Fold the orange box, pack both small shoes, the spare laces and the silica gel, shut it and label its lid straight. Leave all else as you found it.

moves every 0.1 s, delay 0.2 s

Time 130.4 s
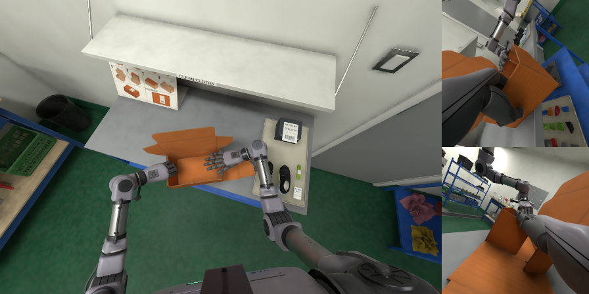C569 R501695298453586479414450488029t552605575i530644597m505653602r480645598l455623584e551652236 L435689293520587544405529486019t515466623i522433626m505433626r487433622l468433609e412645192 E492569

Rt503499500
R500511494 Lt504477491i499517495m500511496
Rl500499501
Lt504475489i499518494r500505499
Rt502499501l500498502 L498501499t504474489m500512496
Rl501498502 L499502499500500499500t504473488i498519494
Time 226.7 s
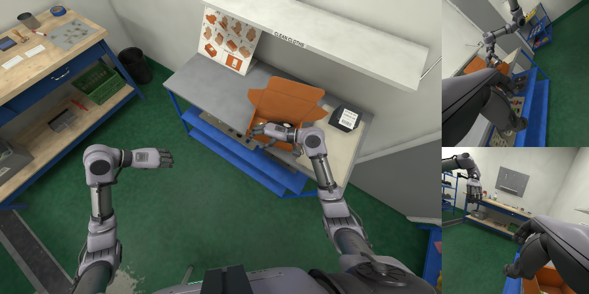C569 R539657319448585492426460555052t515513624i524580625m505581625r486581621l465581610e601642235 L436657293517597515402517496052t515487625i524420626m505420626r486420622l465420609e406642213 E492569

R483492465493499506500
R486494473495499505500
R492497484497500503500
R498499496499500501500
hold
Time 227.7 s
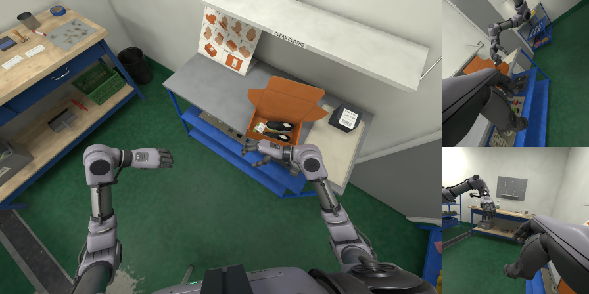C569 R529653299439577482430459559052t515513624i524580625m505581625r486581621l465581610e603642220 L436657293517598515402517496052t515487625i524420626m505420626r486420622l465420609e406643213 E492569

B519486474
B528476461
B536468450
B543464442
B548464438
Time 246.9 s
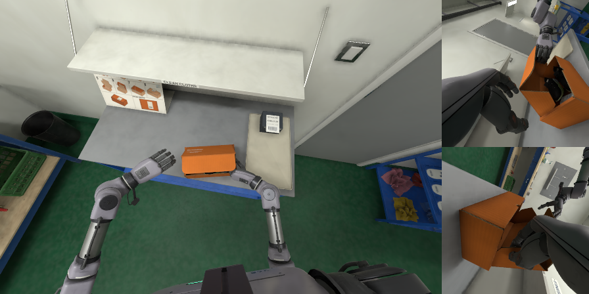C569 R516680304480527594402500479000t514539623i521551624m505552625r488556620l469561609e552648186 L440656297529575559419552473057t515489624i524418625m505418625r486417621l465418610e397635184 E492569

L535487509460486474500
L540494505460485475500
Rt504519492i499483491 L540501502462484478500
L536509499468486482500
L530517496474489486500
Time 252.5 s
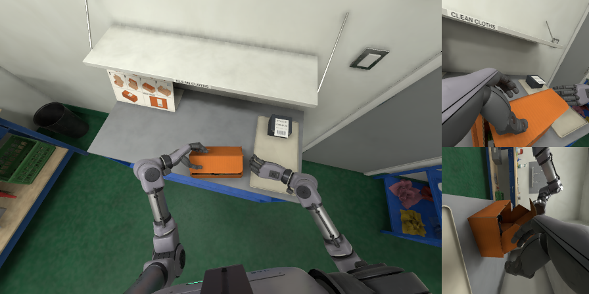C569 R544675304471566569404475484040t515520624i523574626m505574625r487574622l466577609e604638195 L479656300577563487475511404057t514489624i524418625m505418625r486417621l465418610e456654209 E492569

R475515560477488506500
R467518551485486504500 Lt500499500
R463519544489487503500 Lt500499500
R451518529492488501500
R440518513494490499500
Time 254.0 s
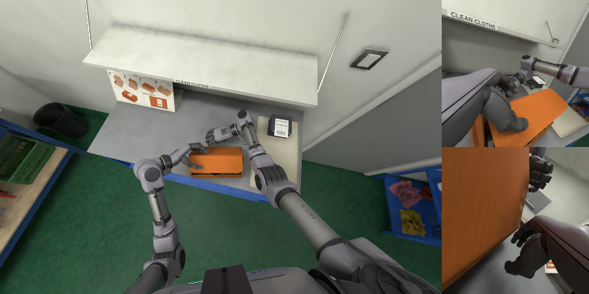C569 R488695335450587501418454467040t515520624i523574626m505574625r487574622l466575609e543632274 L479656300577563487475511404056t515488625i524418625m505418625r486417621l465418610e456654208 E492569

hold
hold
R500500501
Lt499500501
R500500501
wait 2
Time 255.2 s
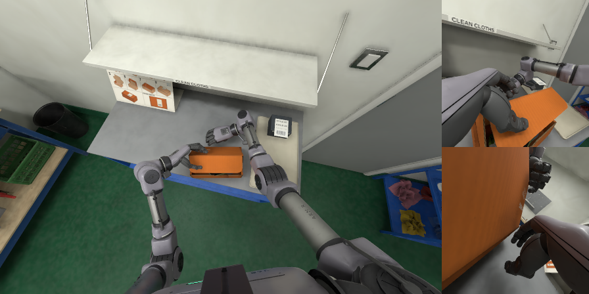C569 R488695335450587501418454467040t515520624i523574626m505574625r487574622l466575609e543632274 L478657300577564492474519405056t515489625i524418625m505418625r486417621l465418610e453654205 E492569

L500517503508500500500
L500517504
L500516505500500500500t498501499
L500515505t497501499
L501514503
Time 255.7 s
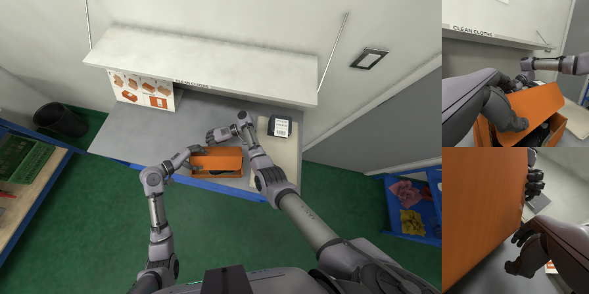C569 R488695335450587501418454467040t515520624i523574626m505574625r487574622l466575609e543632273 L478666302577564502474534410056t516489625i524418625m505417625r486417621l465418610e451654201 E492569

L500513499503500500500
L500513496506499500500t496498500
L500514493509499501500t496497500r500501501
L500514491511500500500t496496500r500502501
L500514490512501500500m500501500l500500499
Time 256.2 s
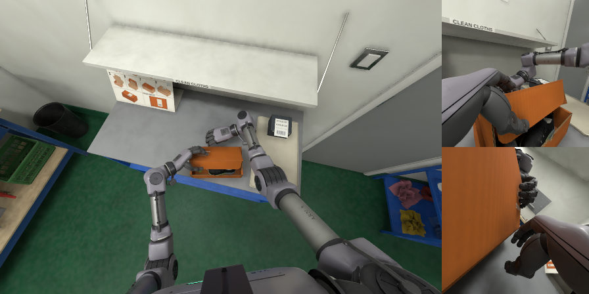C569 R488695335450587501418453467040t515520624i523574626m505574625r487574622l466575609e543632273 L478672302577564505475537411059t516491624i524418625m505417625r486416621l464417610e450654200 E492569

L500512490512500500500t497496500r500503500
L500508494508500500500t497496500r500504500
Lr500505500
L500501499t498495500
L500501499m500503500r501506499l500502501
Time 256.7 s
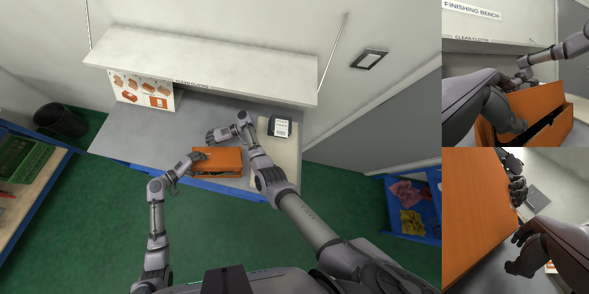C569 R488695335450587501418454467040t515520624i523574626m505574625r487574622l466575609e543632273 L478678298576562518474554420058t514490624i524418625m505416625r486415622l464416609e447654193 E492569

hold
Lr501507499
Lt499495500
R500500499 Lm500503499r501507499
Lr501508499
Lt499494500
Lm500503500
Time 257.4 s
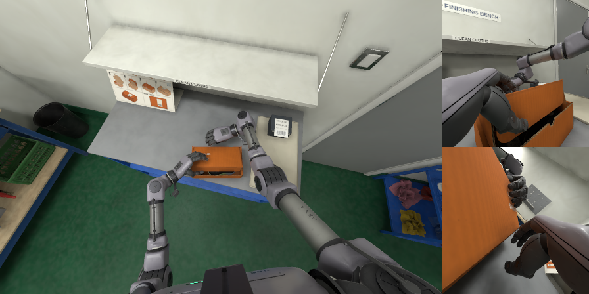C569 R488694335450587501418454467040t515520624i523574626m505574625r487574622l466575609e543633273 L478678298576562518474555420057t514490624i524418625m505417625r486416621l464417609e447654192 E492569

Lr501508500
Rt500503500i500496500m500497500r500496500l501497500 L500501499498500500500t500499500i500496500m500499500r500504500l500499501
Rt500504500i499495500m500495500r500494500l501496500 L500502499495500500500t500503500i501492500m500494500r500499500l499495500
Rt500504500i499495500m500495500l501495500 L500502498493500500500t500508500i501489500m500489500r500495500l498491498
Rt500504500i500496500m500496500r500497500l501496500 L500502497492500500500t499509500m500488500r499494500l498491497
Rt501500500i500499500m500499500 L500502497491500500500t498508500m500493500r499494501
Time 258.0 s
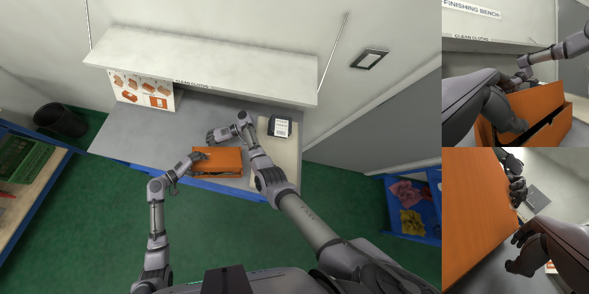C569 R488694335450587501418454467033t515522624i523570626m505571625r487570622l467572609e543633273 L478678298576563516474552418065t515493625i524412626m505414625r486413621l464413610e447654193 E492569

R500500500t501506499i500496499m500498500 L500502497491500500500t498506500m500498500r500496501l500498499
R505499501t500500501i500499500m500499500 L500502496491500500500t500502500i500499500m500501500r500498501
R515496502t500501500i500498500 L500503494490500500500t501499500l501502501
R527492503501502501500t500508498i500496499m500497499 L500505494489500500500r500502500
R538489503502505501500t500501500i500501500m500499500 L500505494488500500500r500503500
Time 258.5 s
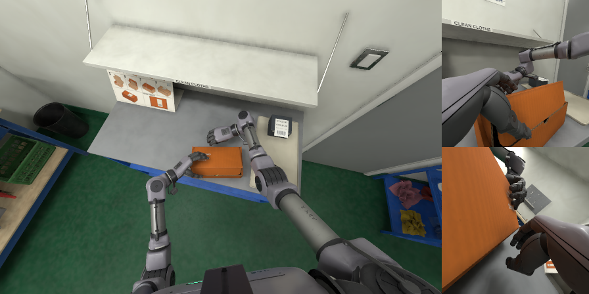C569 R490694335450587501418453467026t515526624i522566625m505568625r487568622l467569609e543633273 L477678296576564507475540412082t514502625i525406626m505405625r485403622l462404606e449654193 E492569

R547487502502507500500m500501500 L500505494489500500500r500504500l501505502
R556485502503510501500 L500506496490500499500l501506502
R561483500504514501500m500501500 L501506497490500499500l501506502
R561481495503517500500 L501507498491500500500
R560479491502520499500 L501506498493500500500r500499500l501503501
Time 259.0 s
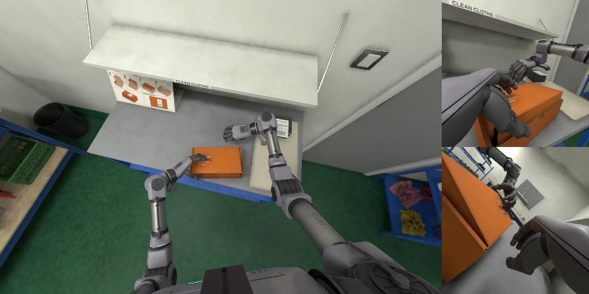C569 R514687338450586513414454476025t515527624i522567625m505568625r487568622l467569609e559641264 L477680294577564496474525407080t515501625i525406626m505405625r485406622l462404606e450654195 E492569

R560478489501524498500 L501506499495500500500
R554481491500527498500 Ll501503501
R547488497500529498500
R536494503500527499500 L500498498
R526497505501522499500 L500489498
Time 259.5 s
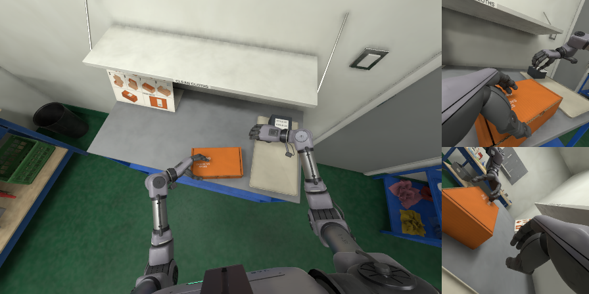C569 R546676335464587533410458514026t515527624i522567625m505568625r487568622l467569609e591645240 L477681294576564492474518405080t515501625i525406626m505405625r485405622l462405607e450654197 E492569

R516498504501514499500 L497479499501502501500l501503501
R507499502501507499500 L491474501507506503500l500500501
L485478501514511506500l500498500
R499501500500500500500 L481488499518514508500
R500501500 L479493499520516508500
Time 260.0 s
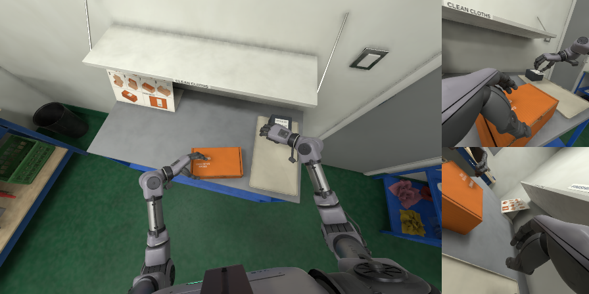C569 R557674337477587542417459538026t515527624i522567625m505568625r487568622l467569609e599643229 L475673294573567491467524409080t515501625i525406626m505405625r485405622l463409608e448654197 E492569

L478495499521516508500
L477496498521516509500
L478496498521516509500
L481496498519514508500
L484497499515512506500
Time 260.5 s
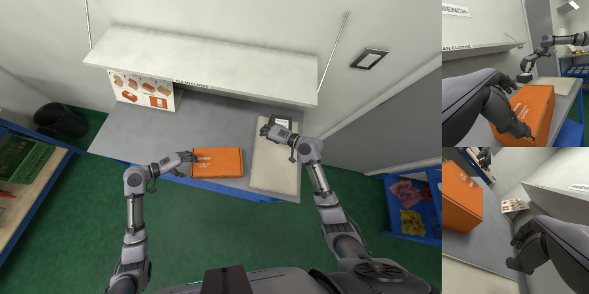C569 R557675337476587542417459538026t515527624i522567625m505568625r487568622l467569609e599643229 L462669293559581501437546437080t515501625i525406626m505405625r485405622l462407608e429652200 E492569

L489498499510508504500
L495499500505503502500
hold
hold
hold
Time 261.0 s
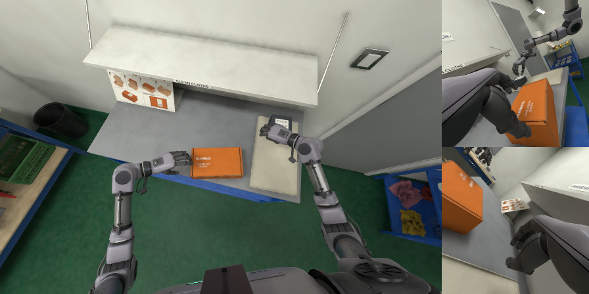C569 R557675337476587542417459538026t515527624i522567625m505568625r487568622l467569609e599643229 L456668293553584510425551458080t515501625i525406626m505405625r485405622l462407608e418649201 E492569

Lt505497500i500497499
Lt530482500i501486496m500491500r500496500l500499500
Lt553454488i503472489m500474497r499485498l499495498
Lt552430469i504465482m500459490r497465488l497487493
Lt519420454i503470481m500457482r496460480l495475483
Lt488436460i502482486m500473485r497474485l495476481
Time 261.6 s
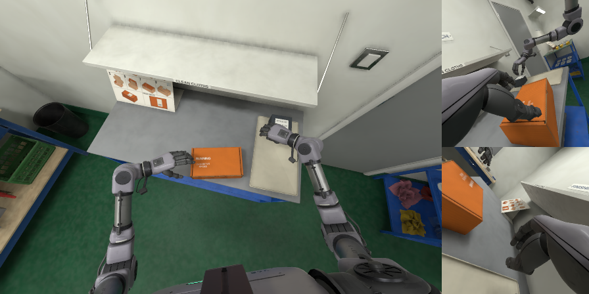C569 R557675337476587542417459538026t515527624i522567625m505568625r487568622l467569609e599644229 L456668293553584509425551457072t558473621i527385619m505388625r484395621l462405607e418649201 E492569

Li501491492m500486489r498484487
Li501493493m500491492r499492492
Lt493496498l500498497
R500500501 Lt497499500
R499500503 L500500502m500498498 B498501499
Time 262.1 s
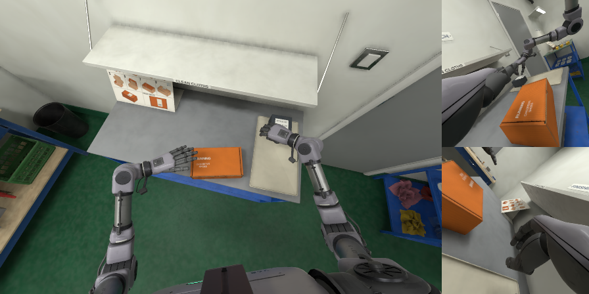C569 R557675337476587542417459538026t515527624i522567625m505568625r487568622l467569609e599644229 L456668293553584509425551457029t558397575i530358599m505348604r480357599l456379587e418649201 E492569

R498500506 L499500504i500500499l500501500 B496502498
R498500507500499500500 L499501505 B493502497
R498500510 L499500507500499500500l499497496 B491503496
R498500512500499500500 L499500509l499496495 B490503495
R496500514500499500500 L498500510500499500500m500501500 B489504494
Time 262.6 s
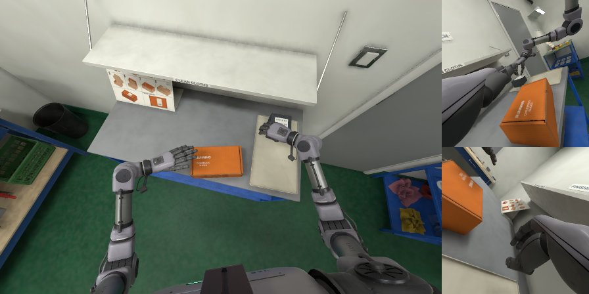C569 R556675339476587542417459537026t515527624i522567625m505568625r487568622l467569609e598644232 L456669295553585509425551457031t555396575i530357597m505345601r480356597l457382591e419649203 E492569

R496500516500499500500 L498500511500498500500 B487505493
R496500516500499500500 L498500511i500500501m500501501 B486505493
R495500516500499500500 L497500510500498500500 B486505493
R495499517500498500500 L498500512 B486505493
R496499517 L498499513500499500500 B486505492
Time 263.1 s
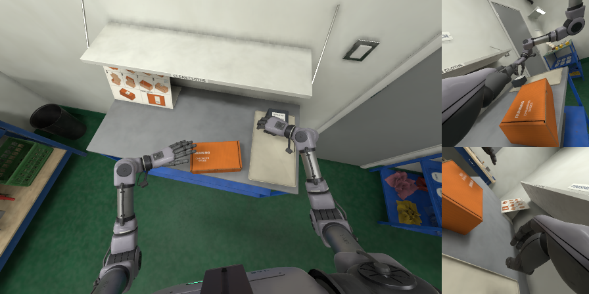C569 R554675347475587541416459535026t515527624i522567625m505568625r487568622l467569609e592645241 L455669300552584511427551455030t555396575i530356596m505346601r480356597l456380589e420649208 E492569

R496500516500499500500 L498500511500499500500i500500499 B486505493
R496500516500499500500 L498500511500498500500 B487505493
R495500514500499500500 L497500509i500500499 B488504494
R496500512500499499500 L498499509 B489503495
R497499510 L499500507500499500500 B491503495
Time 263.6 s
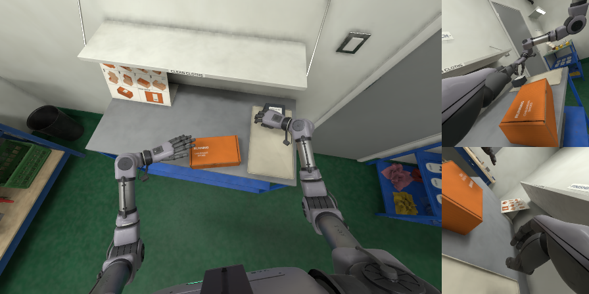C569 R551675357473587541415459533026t515527624i522567625m505568625r487568622l467569609e586643251 L453669307552584512428551453030t555396575i530357597m505346602r480356597l456380589e422649213 E492569

R498500508500499500500 L499501505 B493503496
R498500506 L499500504 B495502498
R499500503 L499499503 B498501499
R500500501
hold
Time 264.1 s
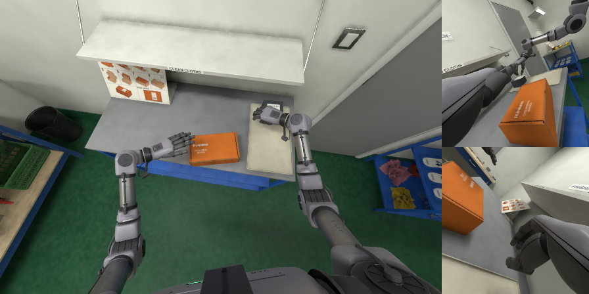C569 R550675361473588540414459532026t515527624i522567625m505568625r487568622l467569609e583642256 L453669310552584512429551452030t555396575i530357596m505346602r480356597l456380589e422649216 E492569

hold
hold
R508503498502505505500 L500500500
R518505495504511511500
R526508491506516515500
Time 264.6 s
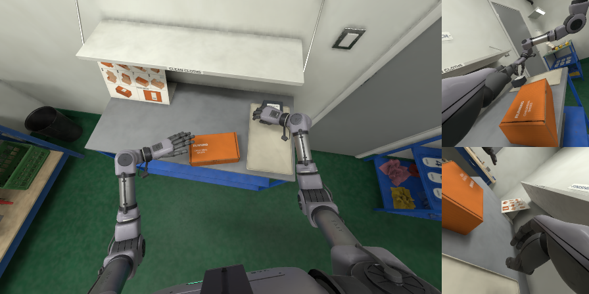C569 R550675361473587541415458532026t515527624i522567625m505568625r487568622l467569609e583642256 L452668310552584512429551452030t555396575i530357596m505346602r480356597l456380589e422649216 E492569

R530509491508520518500
R531510491508520519500
R529509492508519518500
R527509493507518517500
R525510494506517516500
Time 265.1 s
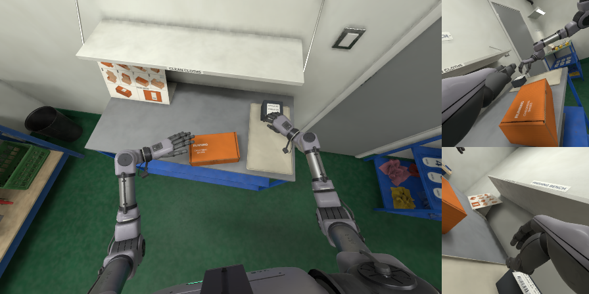C569 R564679358465571561446431548026t515527624i522567625m505568625r487568622l467569609e596642241 L453668310552584512429551452030t555396575i530357596m505346602r480356597l456380589e422649216 E492569

R521509498505514514500
R516510508504510509500
R508509515503505505500
R502505511
hold
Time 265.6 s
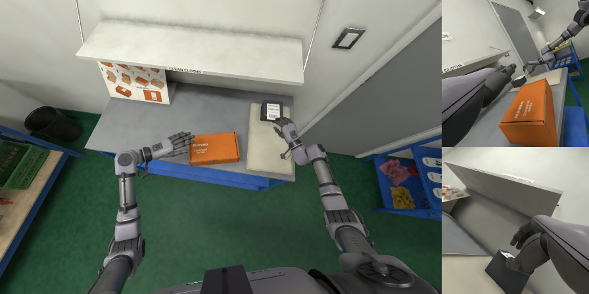C569 R576684359468557576477418552026t515527624i522567625m505568625r487568622l467569609e601640238 L453668310552584512429551452030t555396575i530357596m505346602r480356597l456380589e422649216 E492569

hold
hold
R501506509
R503512517
R502509521
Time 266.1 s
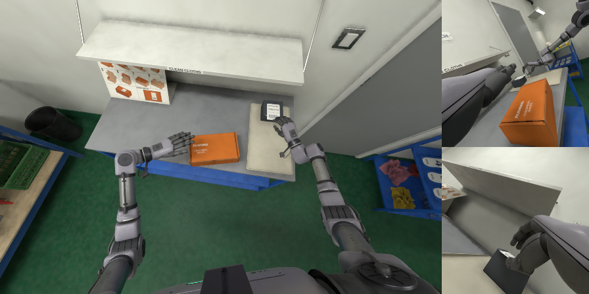C569 R576685361467556576478417551026t515527624i522567625m505568625r487568622l467569609e599641241 L453668310552584512429551452030t555396575i530357596m505346602r480356597l456380589e422649216 E492569

R502506521
R502503517
R501501512
R501500507
hold
